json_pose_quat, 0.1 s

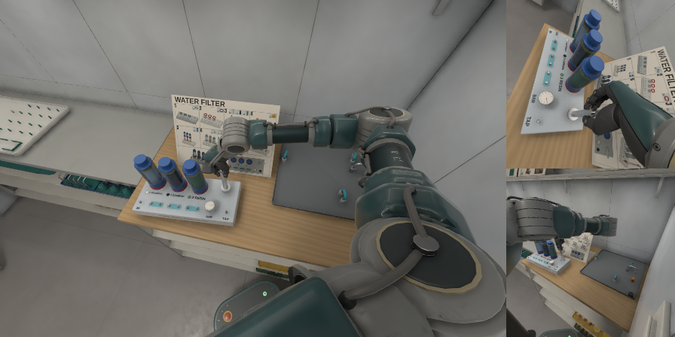R 489 -107 171, -15 -9 -98, 86 49 -17, 10, tips 15 33 124, 23 58 124, 6 59 125, -11 43 55, -22 42 51. Base. Head -27 56. Camera 115 -37 738, 50 -25 -83, -45 -89 0
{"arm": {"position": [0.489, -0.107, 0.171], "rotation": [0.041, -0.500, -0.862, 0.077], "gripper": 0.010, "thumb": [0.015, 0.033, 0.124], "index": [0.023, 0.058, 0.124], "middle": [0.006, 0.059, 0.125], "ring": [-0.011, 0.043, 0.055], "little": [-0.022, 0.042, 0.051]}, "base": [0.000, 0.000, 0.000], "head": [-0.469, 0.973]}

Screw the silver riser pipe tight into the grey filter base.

{"arm": {"position": [0.492, -0.107, 0.171], "rotation": [0.060, -0.701, -0.708, 0.065], "gripper": 0.000, "thumb": [0.018, 0.050, 0.118], "index": [0.023, 0.055, 0.123], "middle": [0.006, 0.053, 0.122], "ring": [-0.010, 0.043, 0.056], "little": [-0.022, 0.042, 0.050]}, "head": [-0.468, 0.972]}
